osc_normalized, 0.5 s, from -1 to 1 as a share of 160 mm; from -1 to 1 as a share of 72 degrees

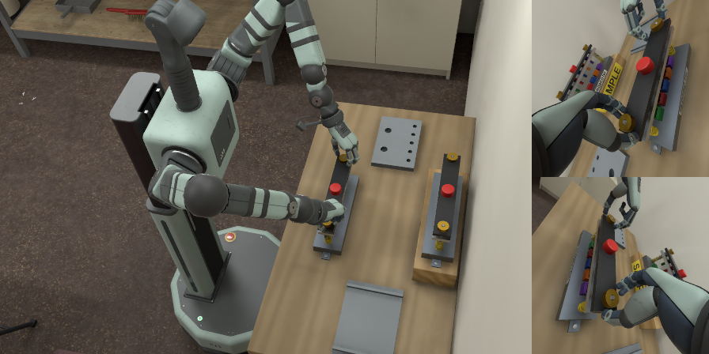R 445 -120 130, 1 0 -100, 57 82 0, 39, tips 13 15 104, 17 70 106, 5 64 105, -8 34 55. L 436 107 132, -1 0 -100, -85 53 1, 36, tips 12 -15 104, 20 -64 105, 5 -64 105, -8 -34 56. Base. Camera 685 -955 1461, -27 56 -78, 95 28 -13

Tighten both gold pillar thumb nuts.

[0.001, 0.006, -0.004, 0.004, 0.002, 0.441, 0.14, 0.001, -0.013, 0.001, 0.000, -0.009, -0.002, 0.003, 0.008, 0.002, 0.004, 0.000, 0.001, 0.005, -0.009, -0.004, -0.005, -0.001, 0.657, 0.11, 0.000, 0.000, 0.000, 0.000, 0.000, 0.000, 0.000, 0.000, 0.000, 0.000, 0.000, 0.000, 0.002, -0.001, 0.000]
